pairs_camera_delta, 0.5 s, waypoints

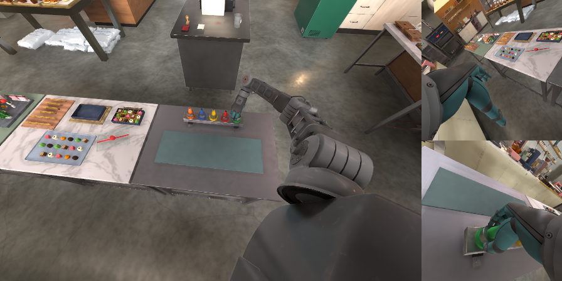R 173 -160 919, 1 47 88, -58 72 -38, 42, tips 15 18 124, 24 75 125, 6 75 125, -10 40 66. L -487 285 280, 0 47 88, 86 44 -24, 96, tips 15 12 123, 21 -106 124, 4 -106 125, -13 -107 122. Base. Head -60 62. Camera 819, 0 -47 -88

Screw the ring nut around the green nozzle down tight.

R: position x=+0 y=+0 z=+0 rotation rx=+0.0 ry=+9.2 rz=+17.1 grip=-19 thumb thumb_x=+2 thumb_y=+24 thumb_z=-5 index index_x=-2 index_y=-12 index_z=-2 middle middle_x=+0 middle_y=-12 middle_z=-3 ring ring_x=+0 ring_y=+0 ring_z=-3 | L: position x=+0 y=+0 z=+0 | base forward=+0 left=+0 turn_left=+0.0 | head pan=+0.1 tilt=+0.0
